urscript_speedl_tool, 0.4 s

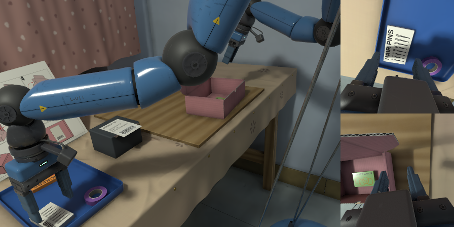R 216 280 1123, -40 91 12, 49 10 87, 40. L -293 374 435, 0 100 0, 53 0 85, 68. Base. Camera 434, -4 41 91, 99 11 0

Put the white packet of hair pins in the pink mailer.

speedl(in_tool([0.000, 0.000, 0.000, 0.00, 0.00, 0.00]), a=5) # right
rq_move(147) # right
speedl(in_tool([0.003, 0.000, 0.088, -0.01, -0.01, 0.00]), a=5) # left
rq_move(71) # left
set_base([0.000, 0.000, 0.000])
